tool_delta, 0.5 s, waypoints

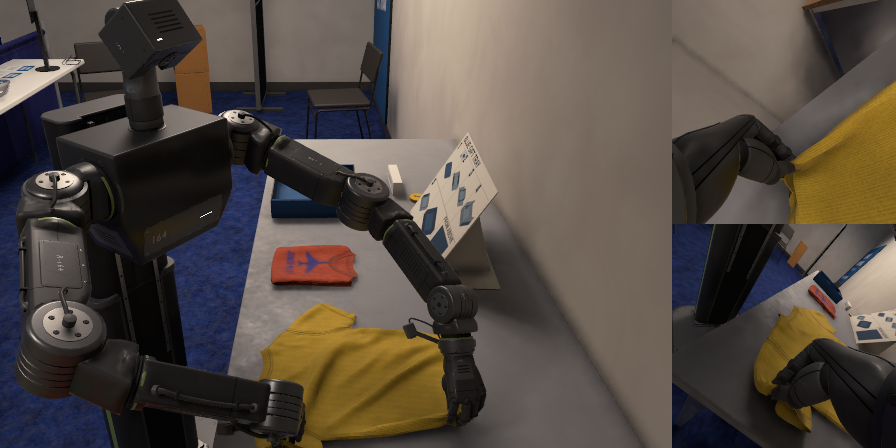R -94 778 697, 0 100 0, -3 0 100, 0, tips 12 32 105, 18 42 105, 4 41 105, -11 38 102, -23 40 92. L 210 780 755, 0 100 0, -13 0 99, 0, tips 11 -35 104, 18 -41 105, 3 -42 106, -10 -38 102, -24 -40 92. Base. Camera 808, 0 46 89, 100 -1 0

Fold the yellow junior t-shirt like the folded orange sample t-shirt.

R499506502499499500500t507539475i498479488m500490494r500501500l500501500 L505468503500499500501t507465477i496522488m502513492r500500500l500500500 B500500500
